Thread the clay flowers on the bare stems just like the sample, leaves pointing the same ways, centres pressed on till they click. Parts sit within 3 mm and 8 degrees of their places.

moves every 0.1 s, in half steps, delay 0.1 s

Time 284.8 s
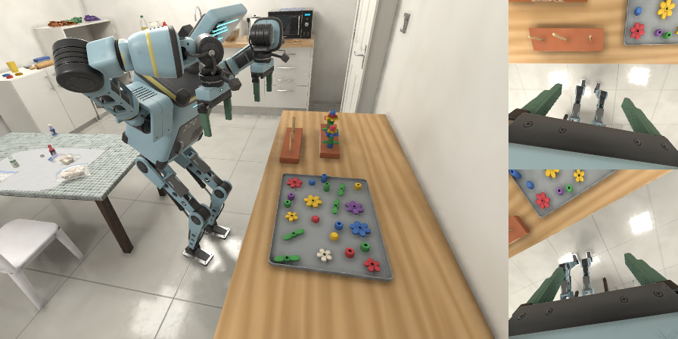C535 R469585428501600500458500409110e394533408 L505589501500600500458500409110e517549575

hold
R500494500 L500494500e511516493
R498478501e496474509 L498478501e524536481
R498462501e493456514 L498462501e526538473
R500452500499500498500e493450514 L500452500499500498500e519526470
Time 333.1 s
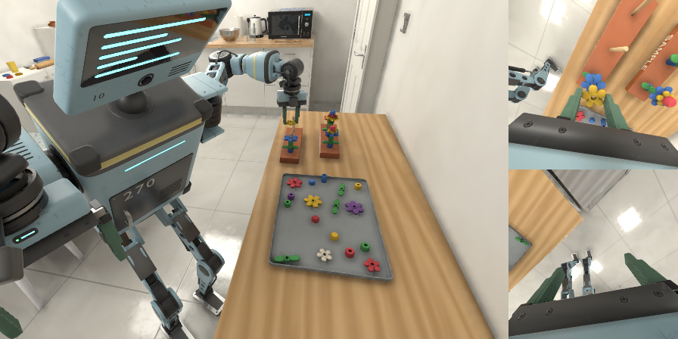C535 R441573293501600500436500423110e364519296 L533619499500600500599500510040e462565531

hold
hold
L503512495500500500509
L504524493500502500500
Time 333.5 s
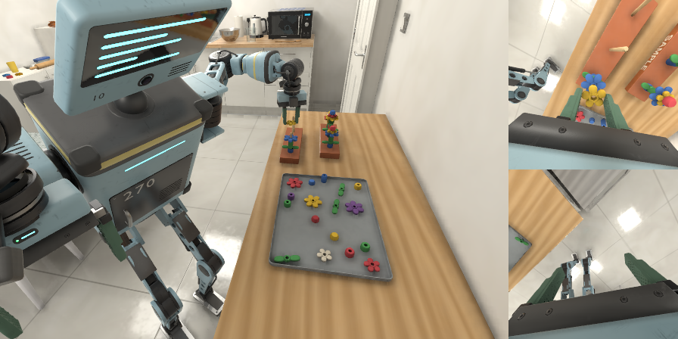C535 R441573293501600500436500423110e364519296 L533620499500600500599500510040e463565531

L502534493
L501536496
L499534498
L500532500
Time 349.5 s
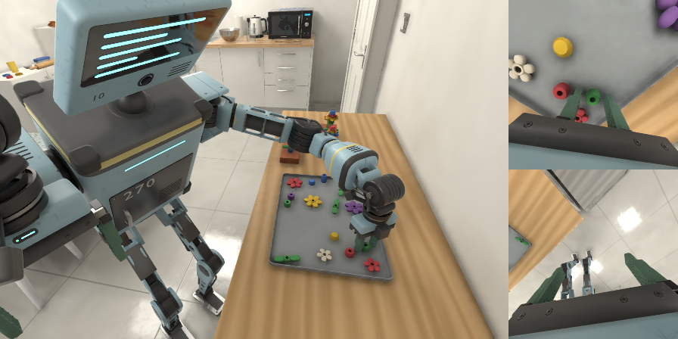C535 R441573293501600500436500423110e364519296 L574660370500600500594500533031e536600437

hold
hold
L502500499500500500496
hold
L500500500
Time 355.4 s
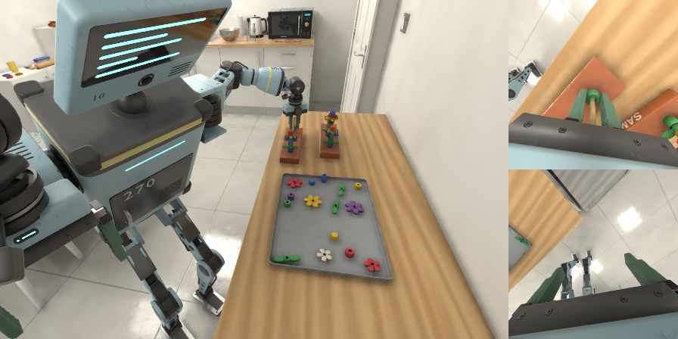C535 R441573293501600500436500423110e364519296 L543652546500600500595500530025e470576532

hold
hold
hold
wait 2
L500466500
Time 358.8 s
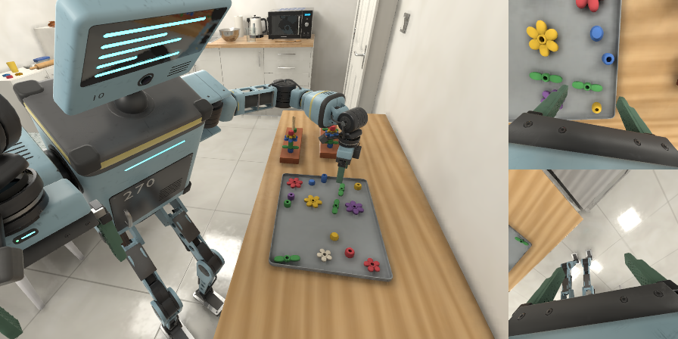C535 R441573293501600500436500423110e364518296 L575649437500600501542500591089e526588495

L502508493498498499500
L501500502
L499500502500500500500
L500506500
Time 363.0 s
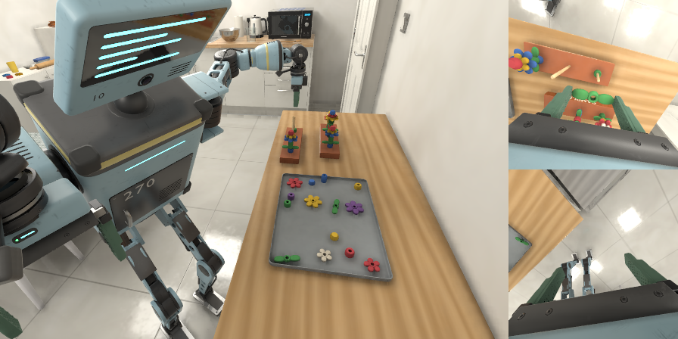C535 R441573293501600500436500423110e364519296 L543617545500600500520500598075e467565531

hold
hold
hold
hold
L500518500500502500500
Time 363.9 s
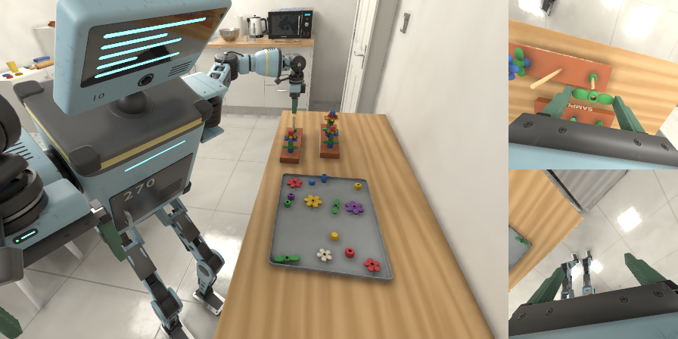C535 R441573293501600500436500423110e364519296 L543627546500600500521500598075e467567531

L499538498e501516502
L500544500e507520502
L502558499e509522502
L500566500e511520501
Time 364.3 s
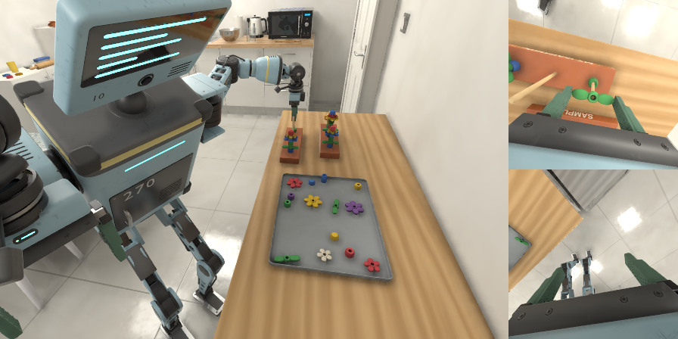C535 R441573293501600500436500423110e364519296 L543639546500600500522500598075e468571531

L500562500e506518500
L500542500
L500518500500500500510
L500504500
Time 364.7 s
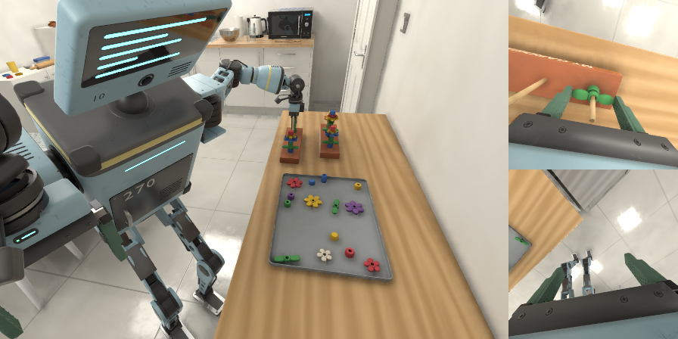C535 R441573293501600500436500423110e364519296 L543648546500600500522500598075e470574532

hold
hold
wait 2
L500468500
L500434500
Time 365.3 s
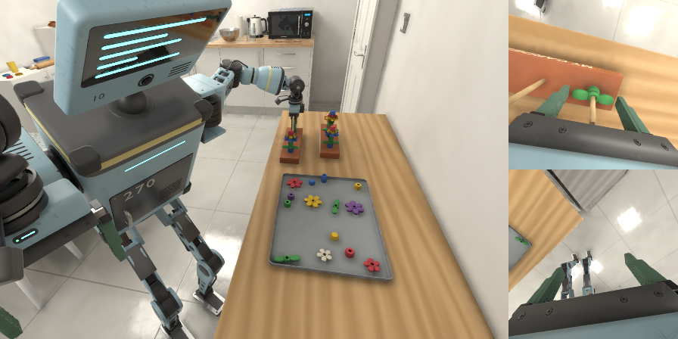C535 R441573293501600500436500423110e364519296 L543648546500600500522500598085e469573531

L498410501500504500500e487476499
L500400500500510500500e489476499
L501396498500516500500e495474497
L505398488500520500460e501472496
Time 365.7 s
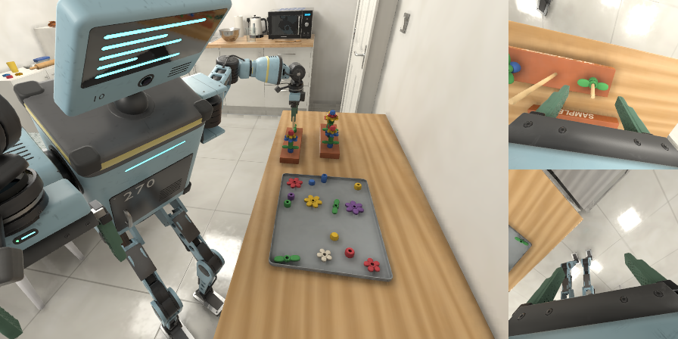C535 R441573293501600500436500423110e364519296 L543625546500600500528499596085e467567531

L515414463500524500460e513476495
L527434439500528500461e523484494
L538470418499526502500e535494493
L542500408499522502500e544504493
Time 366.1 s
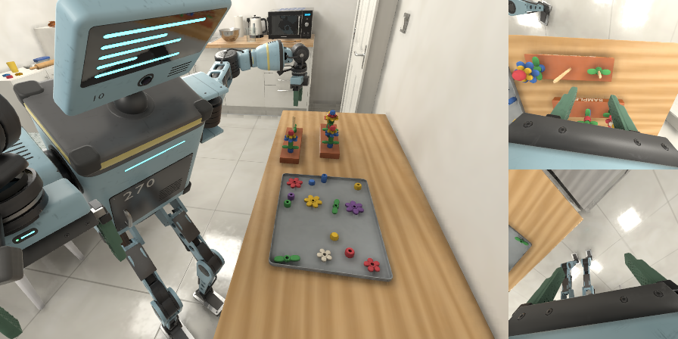C535 R441573293501600500436500423110e364519296 L548611534500600500545500589041e472564530

L545520403500520500500
L543526404500520500500
L542526406500520500500
L543526404500520500500e556520485
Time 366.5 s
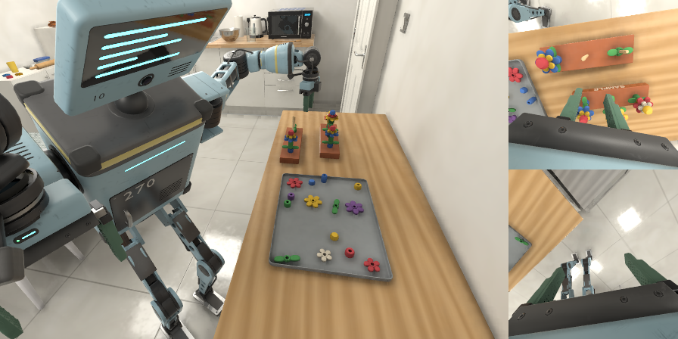C535 R441573293501600500436500423110e364519296 L556615516499600500557500582041e482565527

L543524404499518498500
L544524406498518499500
L542526406500520500500
L544526406500520500500
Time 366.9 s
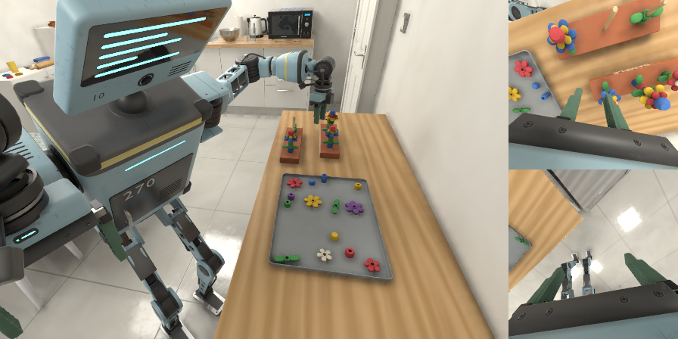C535 R441573293501600500436500423110e364519296 L565621496500600500568500574041e495569523

L543526404500518500500
L544524406500518500500
L542524406500520500500
L544524406500520500500
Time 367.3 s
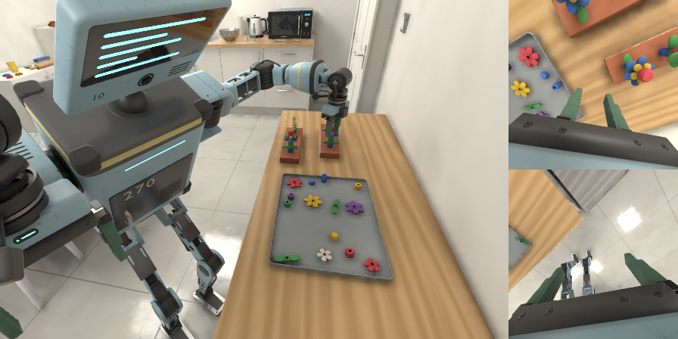C535 R441573293501600500436500423110e364519296 L575626475500600500578500563041e510576513

L544526406499518498500
L543528404499518498500
L542530408500520500500
L541536411500522500500e550528429
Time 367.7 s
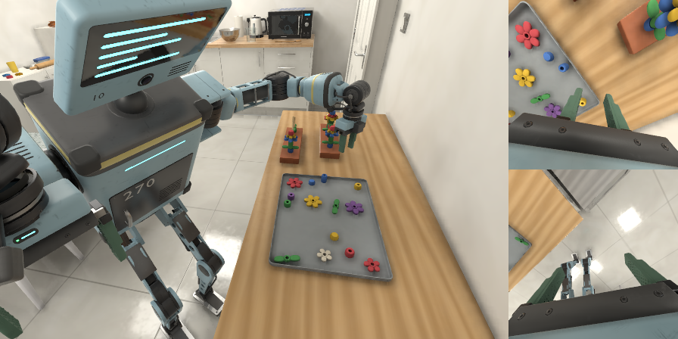C535 R441573293501600500436500423110e364519296 L584632455500600500586500552041e524584498

L535554422499522498500
L529568437499522498500
L518568464500518500500
L506556484500512500500
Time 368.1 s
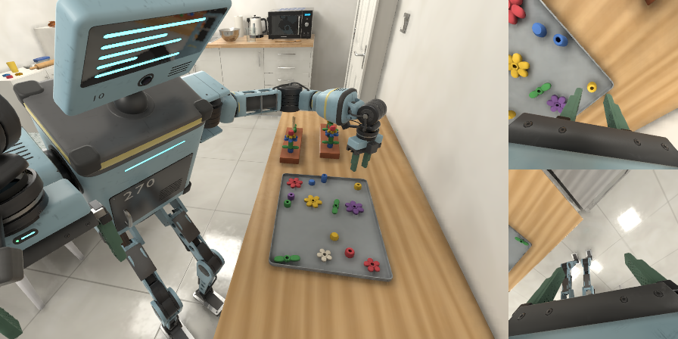C535 R441573293501600500436500423110e364519296 L591646439499600500593500536041e530590487

L501532496499506498500
hold
hold
hold
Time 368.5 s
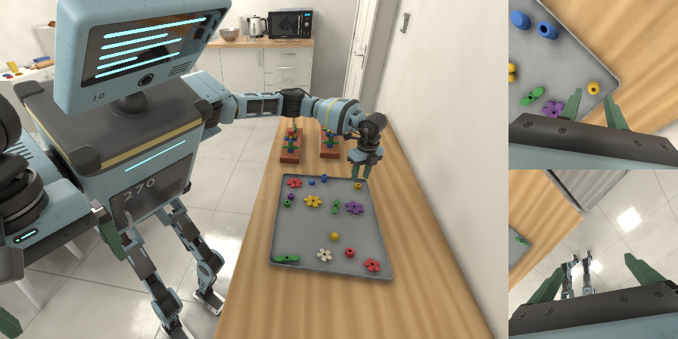C535 R441573293501600500436500423110e364519296 L591650438500600500594500533041e530591486

L502528499
L502554499
L500552500
L500530500
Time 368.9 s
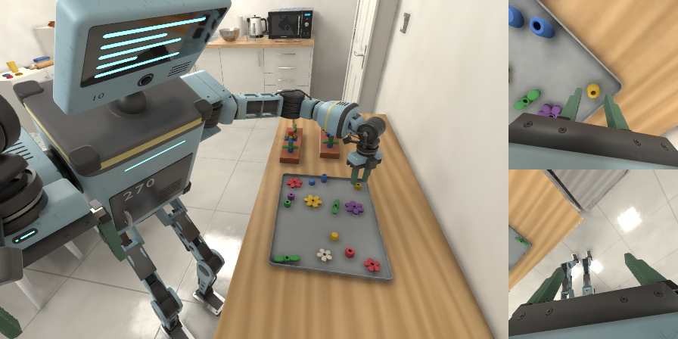C535 R441573293501600500436500423110e364519296 L591658438500600500594500533041e530594485

L500514500
hold
hold
L500500500500500500483
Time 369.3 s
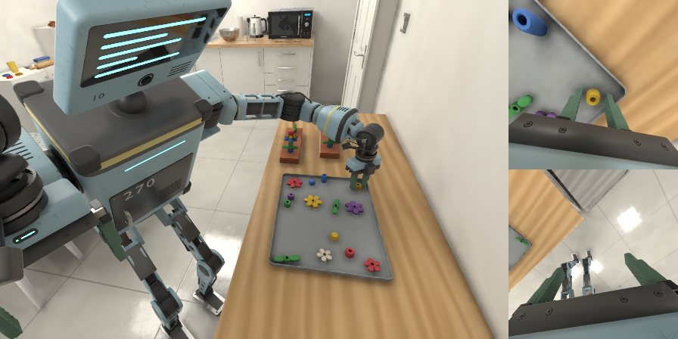C535 R441573293501600500436500423110e364519296 L591660438500600500594500533041e530594485

hold
hold
L500500500500500500496
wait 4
L496472509500500500508
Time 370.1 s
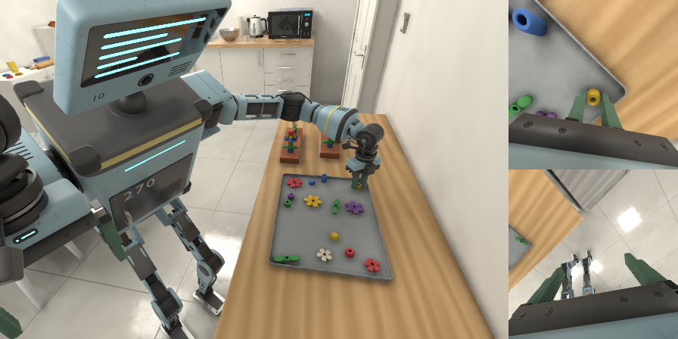C535 R441573293501600500436500423110e364519296 L591660438500600500594500533025e530595485

L489444521
L478434549
L467444573
L461452587
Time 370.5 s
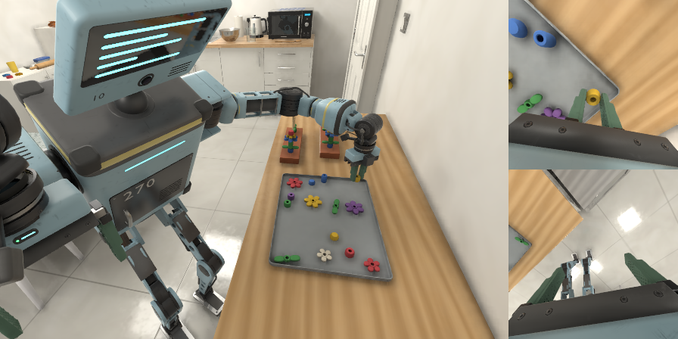C535 R441573293501600500436500423110e364519296 L587648448501600500594499533026e526588495

L459458587
L459458589
L459460589501502502500
L460460591
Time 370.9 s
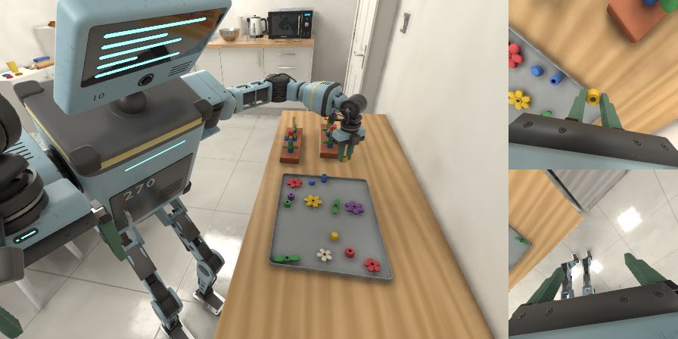C535 R441573293501600500436500423110e364519296 L578639467500600500594500533026e514579510

L459460589
L459460589e434462546
L460460591e431470543
L459460589
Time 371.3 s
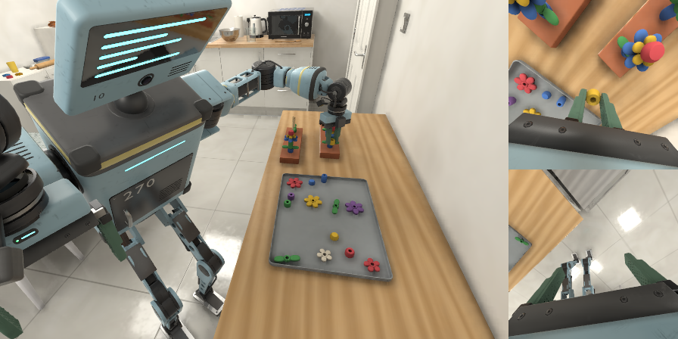C535 R441573293501600500436500423110e364519296 L571631484500600500595500532026e500571520

L459460589500502500500
L459460589
L460458591
L459460589e443486519
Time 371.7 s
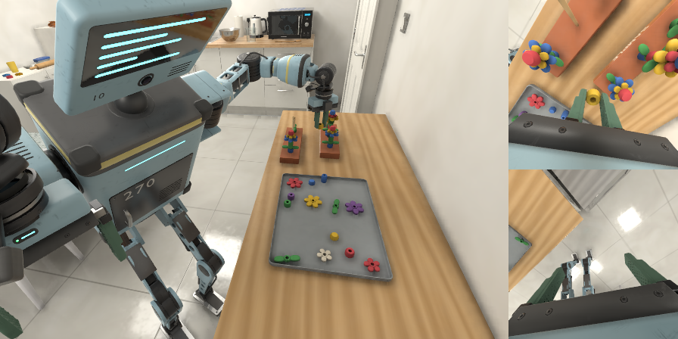C535 R441573293501600500436500423110e364519296 L562622503500600500595500532026e486564526

L460460591
L460460591
L461460589
L460462591
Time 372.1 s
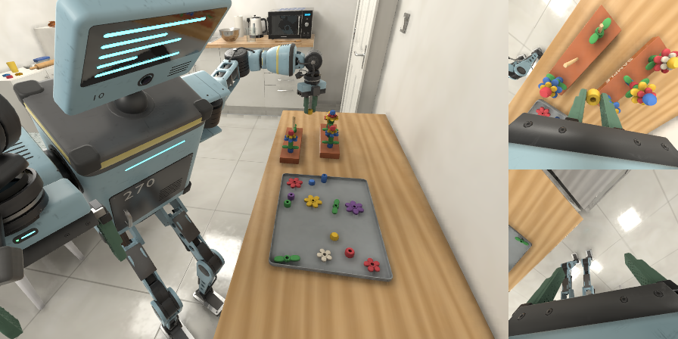C535 R441573293501600500436500423110e364519296 L554614523500600500595500532026e475561529

L459470589e462496506
L461498587500502500500
L466528575
L478546549
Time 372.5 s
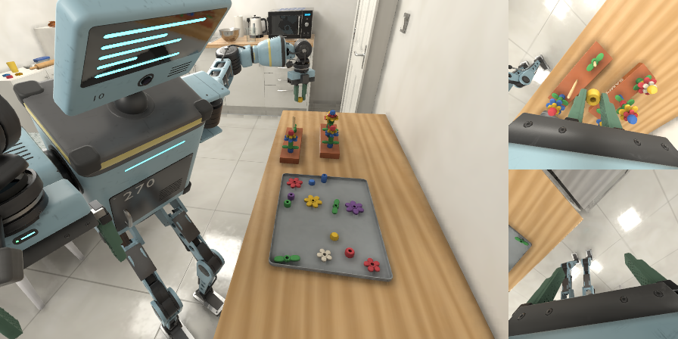C535 R441573293501600500436500423110e364519296 L545610541500600500595500531026e468561530

L491548521
L499530504
hold
hold
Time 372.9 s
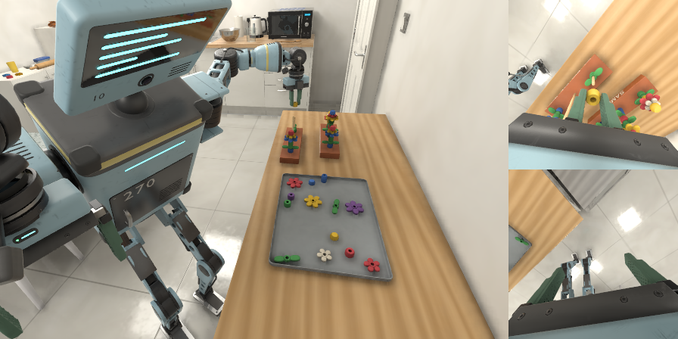C535 R441573293501600500436500423110e364519296 L543618546500600500595500531026e467563530

hold
L500518500500500500509
L500538500
L502550499e503520503
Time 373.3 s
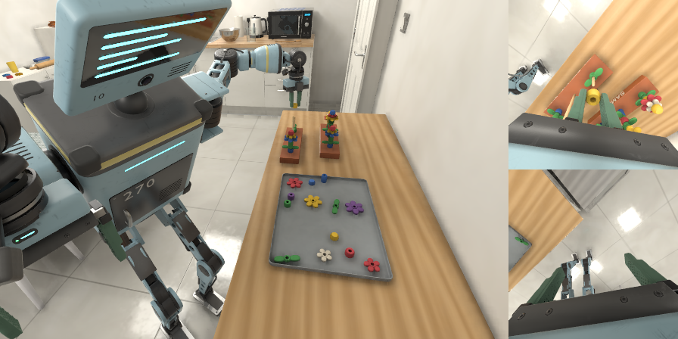C535 R441573293501600500436500423110e364519296 L543622546500600500595500531026e467564531

L502554499e503522503
L500546500e503516503
L500540500e502510501
L499562498e507518502
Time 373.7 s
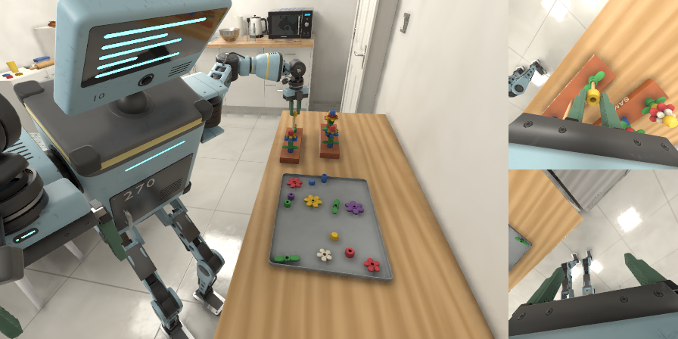C535 R441573293501600500436500423110e364519296 L543632546500600500595500531026e468567531

L499584498e509526502
L500562500e509520502
L501528502500500500511
L500506500
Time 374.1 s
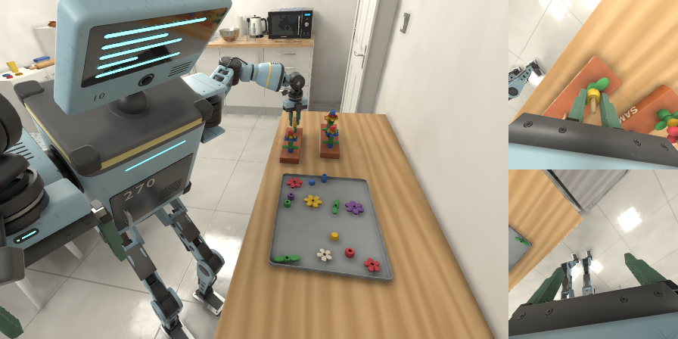C535 R441573293501600500436500423110e364518296 L543645546500600500595500531029e470571531

hold
hold
hold
hold
L500466500
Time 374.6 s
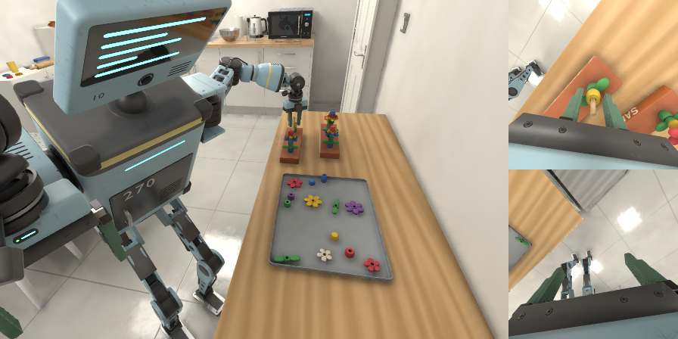C535 R441573293501600500436500423110e364519296 L543644546500600500595500531036e470571531

L500430500
L497406495500496500500e485472498
L495400483500494500535e487472497
L494414454500492500500e485472498
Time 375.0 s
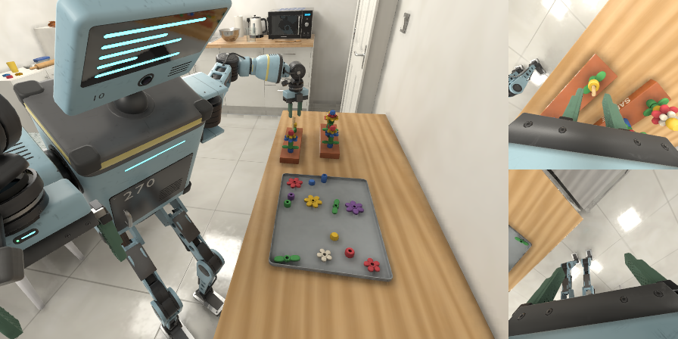C535 R441573293501600500436500423110e364519296 L543627544500600500594500533036e467566531

L493436425501490502500e487474497
L491470403501490502500e487482497
L489496393500492500500e491490498
L488510390498492501500e496496499
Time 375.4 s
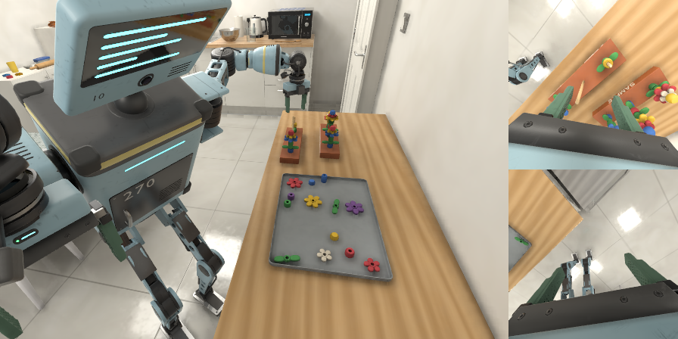C535 R441573293500600500436500423110e364519296 L541619525500600501592500539071e464561530

L489516389498492501500e508500500
L489518387498494501500
L489516389498494501500
L488516391498492501500
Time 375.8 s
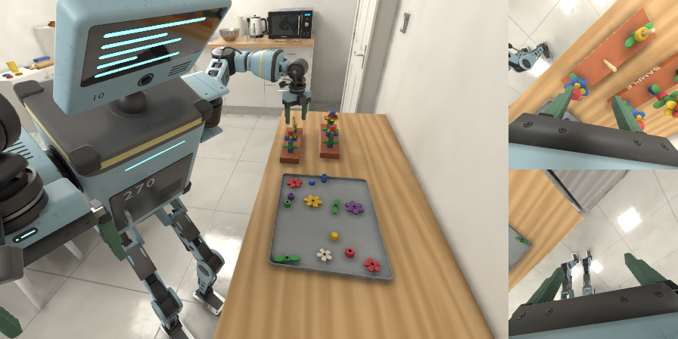C535 R441573293501600500436500423110e364519296 L538622502500600500590500544071e467561530

L489516389500492500500e544506495
L489516389500492500500e552512493
L488516390498492501500e561514488
L488516391498492501500e568516484
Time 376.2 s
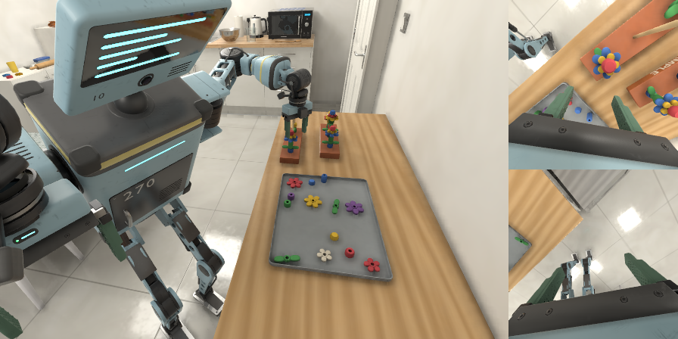C535 R441573293501600500436500423110e364519296 L536626478500600500587500549071e478562528

L490518391500492500500e579520479
L489530395500492500500e586528471
L491544403498492501500
L493568425498492501500
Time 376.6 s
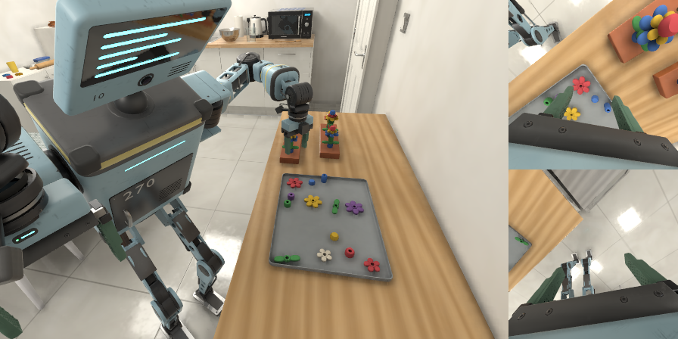C535 R441573293501600500436500423110e364519296 L534632456500600500584500554071e496568522

L495586448500492500500
L497582472500492500500
L500562492
L500534500
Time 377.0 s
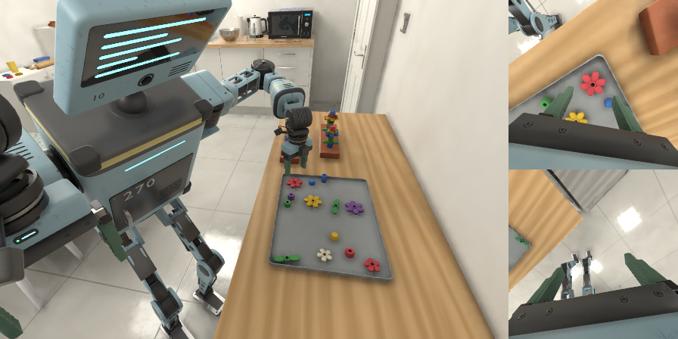C535 R441573293501600500436500423110e364519296 L533649448500600501581500558071e505573517

hold
hold
hold
L500530500500504500500
L498560501500510500500
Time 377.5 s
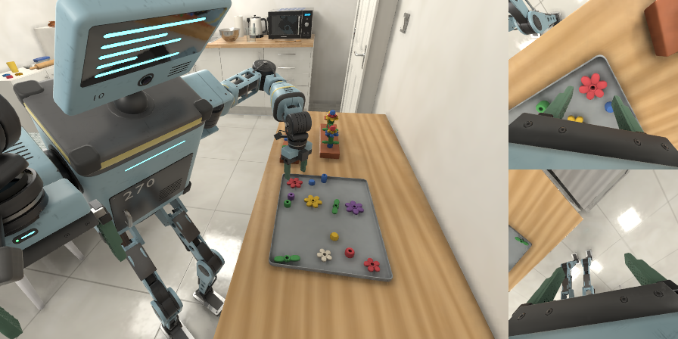C535 R441573293501600500436500423110e364519296 L533650448500600500582500558071e506573517

L498556501
L499532498
L500514500
hold
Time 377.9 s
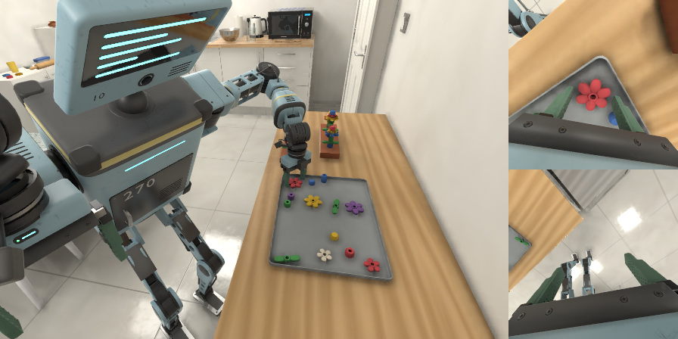C535 R441573293501600500436500423110e364519296 L532660448500600500584500554071e508575515

hold
L500500500500500500483
hold
hold
